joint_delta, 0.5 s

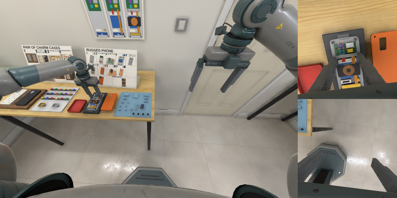R joints 91 46 -59 123 -71 115 -98, 467 -234 1088, 0 0 -100, 0 -100 0, 128. L joints 87 59 -96 95 -92 81 -144, 612 419 846, 0 0 -100, 0 -100 0, 57. Torso joints 659. Base. Camera 134 5 1382, 66 3 -75, 5 -100 0

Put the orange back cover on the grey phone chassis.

R502499501499502501501500 L527455489587505513631526 T498 B500500500
